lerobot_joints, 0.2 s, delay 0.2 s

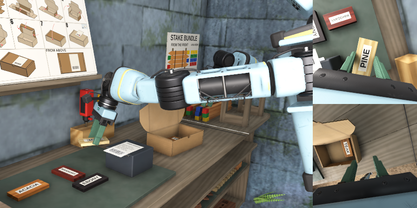R joints 89 40 -67 109 70 -91 69, 507 -157 169, 21 14 -97, -8 -98 -16, 45. L joints 96 26 -78 47 57 -82 85, 683 351 87, 17 29 -94, 88 -47 1, 49. Torso joints 455. Base. Camera -93 1075 466, 56 -79 -23, -81 -59 6
{"right_j1.pos": 89.5, "right_j2.pos": 39.8, "right_j3.pos": -66.8, "right_j4.pos": 108.9, "right_j5.pos": 69.8, "right_j6.pos": -91.0, "right_j7.pos": 68.7, "right_grip.pos": 41, "left_j1.pos": 95.7, "left_j2.pos": 25.7, "left_j3.pos": -77.8, "left_j4.pos": 47.0, "left_j5.pos": 56.8, "left_j6.pos": -81.8, "left_j7.pos": 84.8, "left_grip.pos": 44, "t1.pos": 454.6, "forward.pos": 0.0, "left.pos": 0.0, "turn_left.pos": 0.0}

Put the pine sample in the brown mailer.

{"right_j1.pos": 89.2, "right_j2.pos": 39.8, "right_j3.pos": -66.9, "right_j4.pos": 108.8, "right_j5.pos": 69.7, "right_j6.pos": -90.8, "right_j7.pos": 68.6, "right_grip.pos": 41, "left_j1.pos": 96.2, "left_j2.pos": 35.8, "left_j3.pos": -76.3, "left_j4.pos": 74.4, "left_j5.pos": 58.1, "left_j6.pos": -87.6, "left_j7.pos": 79.9, "left_grip.pos": 34, "t1.pos": 456.1, "forward.pos": 0.0, "left.pos": 0.0, "turn_left.pos": 0.0}
